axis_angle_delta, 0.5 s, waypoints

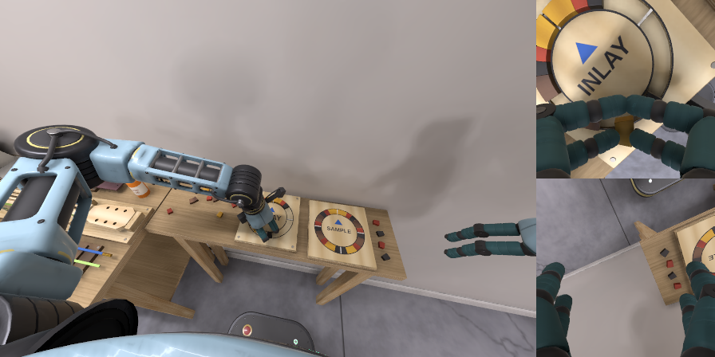R 295 -373 208, 0 0 -100, 42 91 0, 112, tips 19 -66 131, 19 66 131, -19 66 131, -19 -66 131. L 383 72 43, 13 -14 -98, -75 -66 -1, 0, tips 19 6 107, 19 -5 107, -19 -13 110, -19 11 109. Base. Camera 130 12 547, 65 12 -75, 17 -98 0

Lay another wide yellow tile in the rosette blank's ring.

right position: 0.0 0.0 0.0; rotation: 0.71 -0.70 0.03 0.1; thumb: 0.0 0.0 0.0; index: 0.0 0.0 0.0; middle: 0.0 0.0 0.0; ring: 0.0 0.0 0.0
left position: -0.4 -6.2 -1.1; rotation: -0.07 -0.01 -1.00 15.4; thumb: 0.0 0.0 0.0; index: 0.0 0.0 0.0; middle: 0.0 0.4 -0.3; ring: 0.0 -0.4 -0.3
base: 0.0 0.0 0.0
